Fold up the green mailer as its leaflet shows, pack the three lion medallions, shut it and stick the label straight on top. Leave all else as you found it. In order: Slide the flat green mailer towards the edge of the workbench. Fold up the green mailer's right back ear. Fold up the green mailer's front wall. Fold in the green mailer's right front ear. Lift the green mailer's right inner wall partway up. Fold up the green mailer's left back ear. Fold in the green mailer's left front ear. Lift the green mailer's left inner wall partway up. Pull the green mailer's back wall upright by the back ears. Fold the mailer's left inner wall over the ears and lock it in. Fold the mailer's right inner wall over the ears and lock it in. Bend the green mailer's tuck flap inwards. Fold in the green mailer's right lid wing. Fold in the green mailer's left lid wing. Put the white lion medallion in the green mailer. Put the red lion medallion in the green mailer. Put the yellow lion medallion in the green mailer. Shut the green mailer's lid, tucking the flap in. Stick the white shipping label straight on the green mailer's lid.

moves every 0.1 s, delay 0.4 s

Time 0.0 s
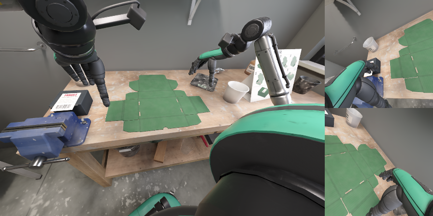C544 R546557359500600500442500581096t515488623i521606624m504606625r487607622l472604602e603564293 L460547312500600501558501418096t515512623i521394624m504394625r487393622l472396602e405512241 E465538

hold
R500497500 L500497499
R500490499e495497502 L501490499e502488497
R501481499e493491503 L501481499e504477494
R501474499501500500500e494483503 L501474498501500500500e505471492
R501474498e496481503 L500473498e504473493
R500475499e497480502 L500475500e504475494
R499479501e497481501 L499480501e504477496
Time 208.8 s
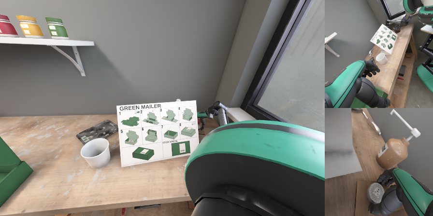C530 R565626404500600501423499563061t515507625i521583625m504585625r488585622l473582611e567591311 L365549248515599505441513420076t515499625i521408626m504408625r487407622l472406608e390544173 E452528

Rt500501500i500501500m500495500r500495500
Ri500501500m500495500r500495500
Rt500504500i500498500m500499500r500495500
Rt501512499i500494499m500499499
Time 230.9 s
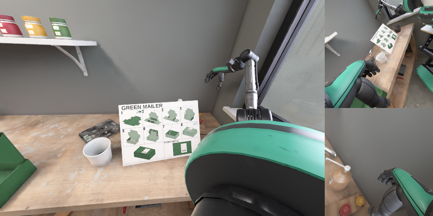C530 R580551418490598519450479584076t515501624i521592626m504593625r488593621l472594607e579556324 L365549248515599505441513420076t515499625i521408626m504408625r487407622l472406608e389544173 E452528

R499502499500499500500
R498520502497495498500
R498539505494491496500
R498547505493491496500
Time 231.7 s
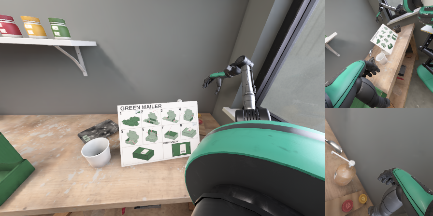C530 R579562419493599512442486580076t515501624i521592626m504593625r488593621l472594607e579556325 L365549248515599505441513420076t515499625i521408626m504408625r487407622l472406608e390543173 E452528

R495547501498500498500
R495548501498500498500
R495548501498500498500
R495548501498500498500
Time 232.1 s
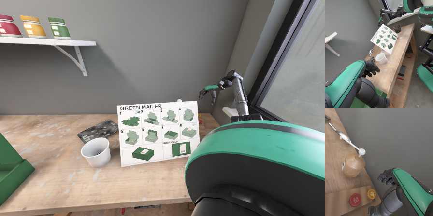C530 R577581420496600506438493578076t515501624i521592626m504593625r488593621l472594607e578562324 L365549248515599505441513420076t515499625i521408626m504408625r487407622l472406608e390543173 E452528

R495543501498500498500
R497527500
hold
R501500500
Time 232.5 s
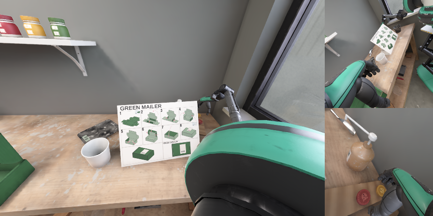C530 R575605420499600503437497578076t515501624i521592626m504593625r488593621l472594607e575570323 L365549248515599505441513420076t515499625i521408626m504408625r487407622l472406608e390543173 E452528

hold
R500499500
hold
hold
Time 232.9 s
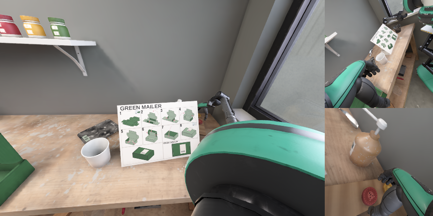C530 R574614421500600501437499578076t515501624i521592626m504593625r488593621l472594607e573573322 L365549248515599505441513420076t515499625i521408626m504408625r487407622l472406608e390543173 E452528

R501513499t500507501i500496500m500495500r500494500l500496502
R501526498
R500528499i500496500m500495500r500494500
R500521500t500503500i500496500m500495500r500495500l500494501
R500511500i500496500m500495500r500495500
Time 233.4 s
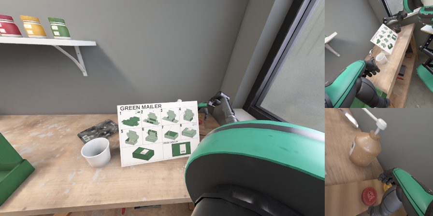C530 R574614421501600501437499578076t515501624i521592626m504593625r488593621l472594607e573573323 L365549248515599505441513420076t515499625i521408626m504408625r487407622l472406608e390543173 E452528

Rt500502500i500496500m500495500r500495500l500495500
Rt500503500i500496500m500495500r500495500l500496500
Ri500496500m500495500r500495500l500496500
Rt500503500i500495500m500495500r500495500l500496500
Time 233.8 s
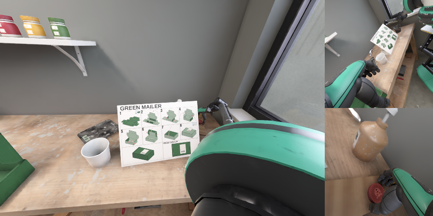C530 R574625420500600501437499578063t515508625i521587626m504586625r488586621l472589609e571575323 L365549248515599505441513420076t515499625i521408626m504408625r487407622l472406608e390544173 E452528

Rt500504500i500495500m500495500r500495500l500496500
Ri500495500m500495500r500495500l500496500
Rt500499500i500495500m500501500r500495500l500496500
Ri500494500m500501500r500495500l500496500
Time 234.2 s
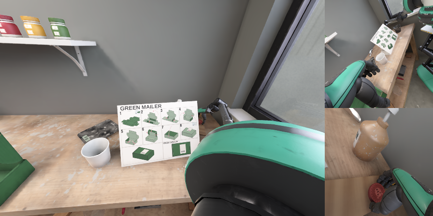C530 R574625421500600501437499578055t515511625i521582626m504580625r488579621l472582609e571575323 L365549248515599505441513420076t515499625i521408626m504408625r487407622l472406608e390543173 E452528

Rt501508499i500497499m500497499r500498500l500496500
Rt501518498i500494499m500494499
Rt502524496i500492498m500493498
Rt501521497i500490499
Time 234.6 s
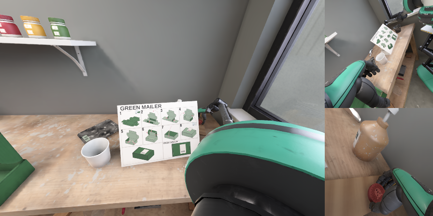C530 R574625421500600501437499578051t515511625i521576626m504578626r488572621l472576609e571575323 L365549248515599505441513420076t515499625i521408626m504408625r487407622l472406608e390543173 E452528

Rt501522496i499488498m501491498r500499500l500498500
R500497500t501521497i499487498
R503483500
R505466500
R505455500500500501500
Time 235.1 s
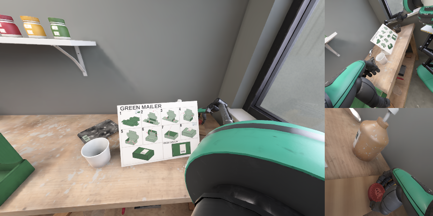C530 R574625421500600501437499578048t515514624i521577625m504577625r488571621l472573609e571575323 L365549248515599505441513420076t515499625i521408626m504408625r487407622l472406608e390543173 E452528

R505452499501500501500e512486500
R505450498502500502500
R504449498502500502500
R504449498502500502500
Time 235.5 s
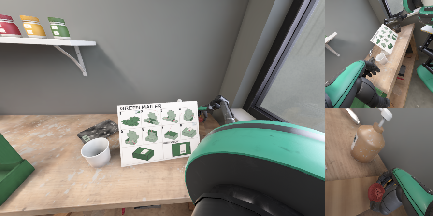C530 R575618420501600501437499578047t515514625i521576626m504577625r488570621l472571609e572574322 L365549248515599505441513420076t515499625i521408626m504408625r487407622l472406608e390543173 E452528

R504449498502500502500
R503449498503500503500
R503448498504501503500
R502448497504503503500
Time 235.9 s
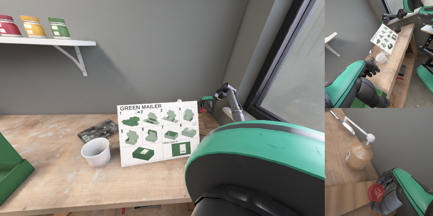C530 R577597420498600504437496578047t515514625i521576626m504577625r488570621l472571609e577568322 L365549248515599505441513420076t515499625i521408626m504408625r487407622l472406608e390543173 E452528

R501448497505505504500
R501449497506505504500
R501453497505504504500
R500471498503503503500
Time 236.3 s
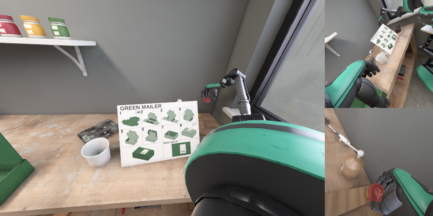C530 R579575419495599509438490578047t515514625i521576626m504577625r488570621l472571609e579561324 L365549248515599505441513420076t515499625i521408626m504408625r487407622l472406608e390543173 E452528

R500490499
hold
hold
B501502500
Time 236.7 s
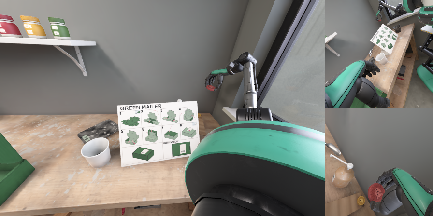C530 R579553418490598517445480581047t515514625i521576626m504577625r488570621l472571609e580555325 L365549248515599505441513420076t515499625i521408626m504408625r487407622l472406608e390543173 E452528

B503508498
B506516496
B509525495
B512533493
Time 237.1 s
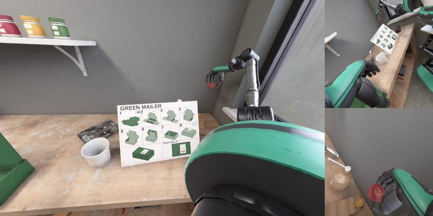C530 R579550418489598518446479581047t515514625i521576626m504577625r488570621l472571609e580554325 L365549248515599505441513420076t515499625i521408626m504408625r487407622l472406608e390543173 E452528

B514541491
B517547490
B519553489
B521557487
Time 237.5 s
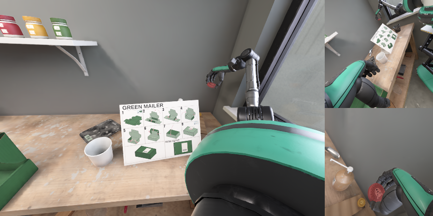C530 R579551418488598518446479581047t515514625i521576626m504577625r488570621l472571609e579554324 L365549247515599505441513420076t515499625i521408626m504408625r487407622l472406608e388543172 E452528

B522561486
B523563486
B524564486
B524564486
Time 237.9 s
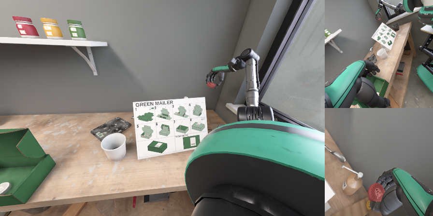C530 R579551418489598518446479581047t515514625i521576626m504577625r488570621l472571609e579554325 L365549248515599505441513420076t515499625i521408626m504408625r487407622l472406608e389543173 E452528

B523564487
B522562487
B521558487
B520553488
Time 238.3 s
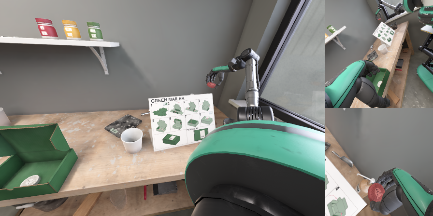C530 R579550418489598518446479581047t515514625i521576626m504577625r488570621l472571609e580554325 L365549248515599505441513420076t515499625i521408626m504408625r487407622l472406608e390543173 E452528

B518548490
B515542491
B512534492
Rt500521496 B509526494
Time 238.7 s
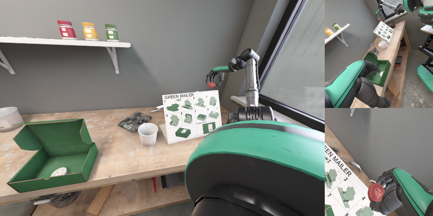C530 R579550418489598518446479581047t515514625i521576626m504577625r488570621l472571609e578554323 L365549248515599505441513420076t515499625i521408626m504408625r487407622l472406608e387543172 E452528

B507518496
B504510498
hold
hold
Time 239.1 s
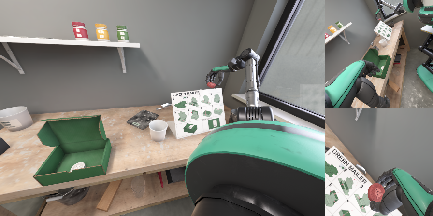C530 R579550418489598518446479581047t515514625i521576626m504577625r488570621l472571609e580554324 L366549248515599505441514420076t515499625i521408626m504408625r487407622l472406608e389543173 E452528

hold
hold
hold
hold
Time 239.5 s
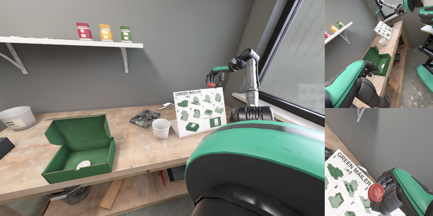C530 R579550418489598518446479581047t514514624i521576626m504577625r488570621l472571609e581554325 L366549248515599505441514420076t515499625i521408626m504408625r487407622l472406608e391544173 E452528

hold
hold
hold
R480500489499497499500
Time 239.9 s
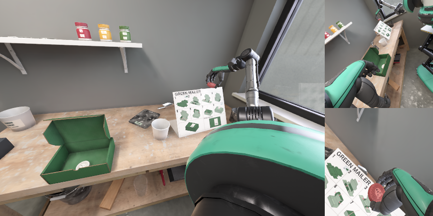C530 R579550418489598518446479581047t514514624i521576626m504577625r488570621l472571609e580554325 L365549248515599505441513420076t515499625i521408626m504408625r487407622l472406608e390543173 E452528

R459501479498494498500
R451502475497493497500
R451502475496492497500
R452502475496492498500t502521496m500491498
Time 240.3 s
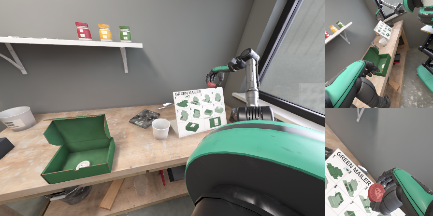C530 R579550418489598518446479581047t514514624i521576626m504577625r488570621l472571609e580554325 L365549248515599505441513420076t515499625i521408626m504408625r487407622l472406608e390543173 E452528

R453502475497492498500
R452502475497492498500
R451503475496492498500e499504499
R451502475496493498500
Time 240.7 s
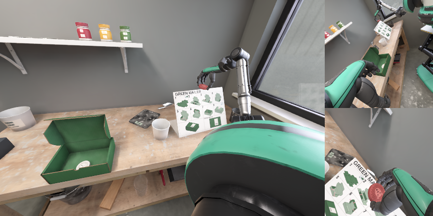C530 R563551409491599514439483577047t514514624i521576626m504577625r488570621l472571609e578564324 L365549248515599505441513420076t515499625i521408626m504408625r487407622l472406608e390543173 E452528

R451502475497493498500
R451501475497492498500
R452502475497492498500
R453504474497493498500
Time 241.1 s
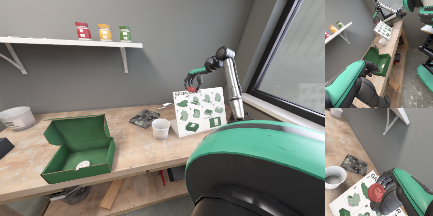C530 R540553397495600508428490569047t515514624i521576626m504577625r488570621l472571609e576568323 L365549248515599505441513420076t515499625i521408626m504408625r487407622l472406608e390543173 E452528

R455508473497493498500
R460514470498494499500
R465521468499495500500
R467526466499495501500
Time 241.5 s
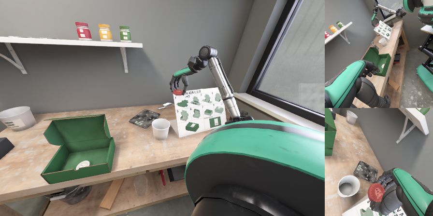C530 R522553387498600504422496562047t515514624i521576626m504577625r488570621l472571609e575566325 L365549248515599505441513420076t515499625i521408626m504408625r487407622l472406608e390543173 E452528

R468527466500496501500
R469527466500496501500
R469527466500496501500e499511494
R469527466500496500500
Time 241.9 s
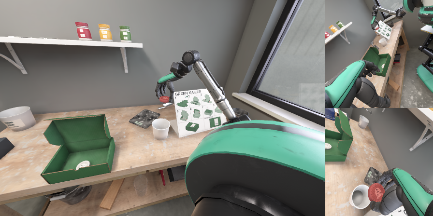C530 R502560373501600501416500554047t515514624i521576626m504577625r488570621l472571609e574567325 L365549248515599505441513420076t515499625i521408626m504408625r487407622l472406608e390543173 E452528

R469526466500495500500
R469527466499495501500
R468527466499496501500
R468526466500496501500
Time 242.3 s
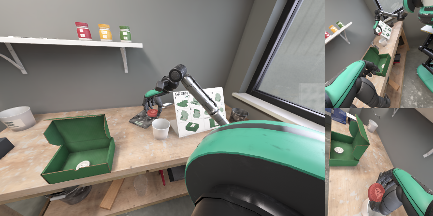C530 R488572358500600501412499548047t515514624i521576626m504577625r488570621l472571609e572574322 L365549248515599505441513420076t515499625i521408626m504408625r487407622l472406608e390543173 E452528

R468526467
R465524471500504500500e471519502
R462522474500510500500e459524501
R460520476500514501500e453526497
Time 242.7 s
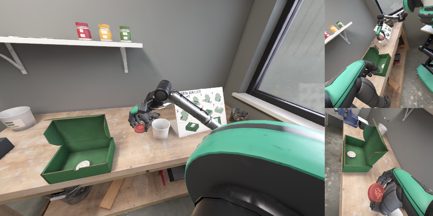C530 R474584343500600501409500542047t515514624i521576626m504577625r488570621l472571609e570576322 L365549248515599505441513420076t515499625i521408626m504408625r487407622l472406608e390543173 E452528

R459518478500517501500
R456514481501518501500
R453510485502518501500
R450506489503517501500
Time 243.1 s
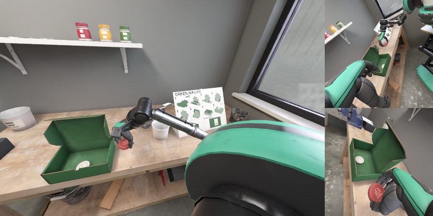C530 R459595330500600501412499547047t515514624i521576626m504577625r488570621l472571609e557584323 L365549248515599505441513420076t515499625i521408626m504408625r487407622l472406608e390544173 E452528

R448503494503515502500
R448502502503512502500
R449502509503509501500
R450502513503507501500
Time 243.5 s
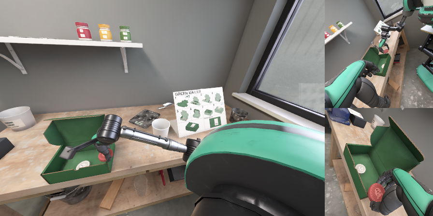C530 R440601322499600502427498568047t515514624i521576626m504577625r488570621l472571609e533593320 L365549248515599505441513420076t515499625i521408626m504408625r487407622l472406608e390543173 E452528

R450503516503505502500
R450503517502505502500
R454503516502505502500
R472502510
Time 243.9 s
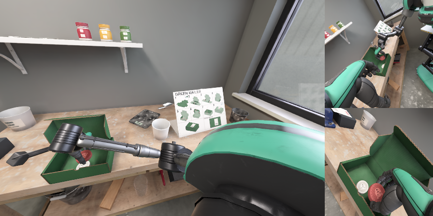C530 R417602322498600507441493581047t515514624i521576626m504577625r488570621l472571609e509591314 L365549248515599505441513420076t515499625i521408626m504408625r487407622l472406608e390543173 E452528

R491501505
hold
hold
R501500501500500500500
